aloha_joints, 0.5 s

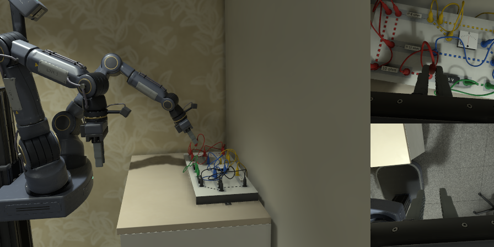R joints 58 -12 29 111 -12 70 -26, 290 -390 1065, 1 1 -100, -1 -100 -1, 25. L joints -8 39 -9 87 -35 28 30, 637 223 952, 49 5 -87, 9 -100 0, 11. Torso joints 514. Base. Camera 462 -1405 1371, 8 98 -20, 100 -9 -3
[-0.141, 0.685, -0.155, 1.514, -0.606, 0.495, 0.517, 0.10, 1.019, -0.201, 0.502, 1.931, -0.212, 1.215, -0.454, 0.23, 0.514, 0.000, 0.000, 0.000]

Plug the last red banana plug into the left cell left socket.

[-0.323, 0.820, -0.535, 1.745, -0.719, -0.092, 0.701, 0.00, 1.019, -0.201, 0.502, 1.931, -0.212, 1.215, -0.453, 0.23, 0.514, 0.000, 0.000, 0.000]
